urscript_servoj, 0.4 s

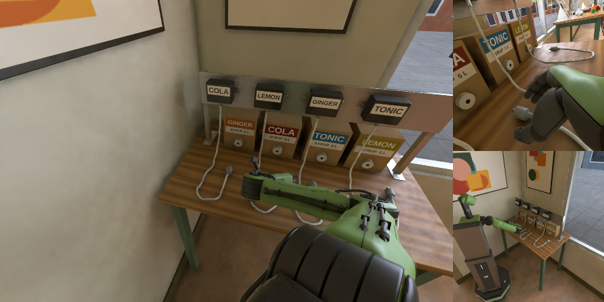R joints -20 59 116 -112 169, 315 -563 71, 43 -59 -68, -77 -64 6, 53, tips 15 13 124, 24 81 125, 6 81 125, -10 40 66. Torso joints 716. Base. Head -46 40. Camera 109 -61 631, 53 -55 -64, -72 -70 0
servoj([-0.3574, 1.0227, 2.0294, -1.9594, 2.9568])
rq_move(114)
set_thumb([0.015, 0.013, 0.124])
set_index([0.024, 0.081, 0.125])
set_middle([0.006, 0.081, 0.125])
set_ring([-0.010, 0.040, 0.066])
set_torso([0.716])
set_base([0.000, 0.000, 0.0000])
set_head([-0.8005, 0.7009])

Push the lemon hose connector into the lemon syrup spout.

servoj([-0.2684, 0.9638, 1.8545, -1.9450, 2.9267])
rq_move(135)
set_thumb([0.015, 0.018, 0.124])
set_index([0.024, 0.078, 0.125])
set_middle([0.006, 0.077, 0.125])
set_ring([-0.010, 0.040, 0.065])
set_base([0.000, 0.000, 0.0003])
set_head([-0.7991, 0.7012])
